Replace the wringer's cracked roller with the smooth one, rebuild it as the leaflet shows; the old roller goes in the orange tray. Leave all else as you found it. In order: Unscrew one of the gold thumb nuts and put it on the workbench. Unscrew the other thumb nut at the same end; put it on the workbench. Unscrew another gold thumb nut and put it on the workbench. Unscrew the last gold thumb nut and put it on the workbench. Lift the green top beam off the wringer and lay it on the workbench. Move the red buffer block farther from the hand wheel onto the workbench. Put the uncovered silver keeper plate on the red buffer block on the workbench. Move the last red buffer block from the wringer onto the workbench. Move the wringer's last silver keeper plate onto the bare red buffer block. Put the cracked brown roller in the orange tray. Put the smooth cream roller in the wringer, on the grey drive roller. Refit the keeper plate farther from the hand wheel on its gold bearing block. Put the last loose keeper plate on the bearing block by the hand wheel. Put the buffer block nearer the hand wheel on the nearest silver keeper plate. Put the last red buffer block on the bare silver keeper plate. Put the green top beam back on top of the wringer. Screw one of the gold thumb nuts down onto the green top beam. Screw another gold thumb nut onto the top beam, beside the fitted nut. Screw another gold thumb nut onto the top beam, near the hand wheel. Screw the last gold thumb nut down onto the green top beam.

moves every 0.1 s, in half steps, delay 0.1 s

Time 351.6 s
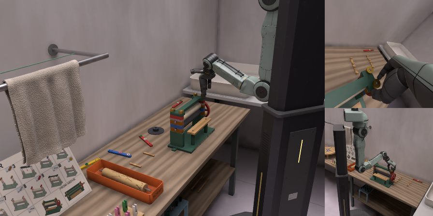C523 R554662674500600500501500600020t520529649i520583650m508552589r487549579e615624582

Rt500503500i500496500
Rt500506500i501494500
Rt500509500i501494500
Rt500504500i501494500
Rt500503500i500499499
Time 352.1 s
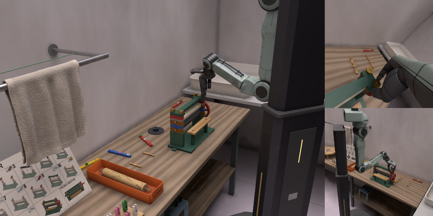C523 R554662674500600500501500600011t520535649i521579651m508552589r487549579e615624582

Rt501508498i501489497m500500499r500500499
Rt502519494i503479493m500500496r500500497
Rt503528489i505469488r500500496
R500500500500512500500t503527490m500500496
R500500500500540500500t504527490m500500496r500500497
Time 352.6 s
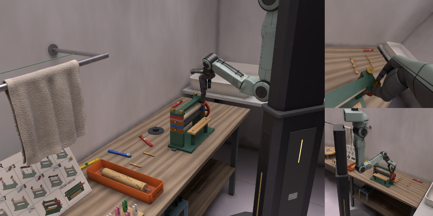C523 R554662674500600500501500600008t519537648i521576650m508553586r487549577e615624582

R500498500500562500500m500500496r500500497
R500500500500574500500m500500496r500500497
R500500500498582499500m500500496r500501497
R500498500499576497500t506528490i505471489m500500496r500501497
R500498500499544497500
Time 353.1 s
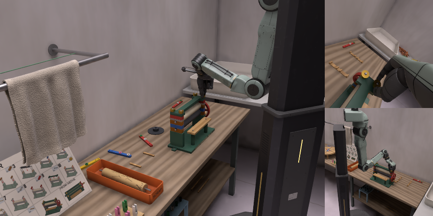C523 R554662674500600500561500579008t515537648i521575650m509553579r487549571e601623594

Rt510528490m500501498r500501497
hold
hold
R497500501t507519494i503482494r500501500
Rt501505499i500496499r500500501
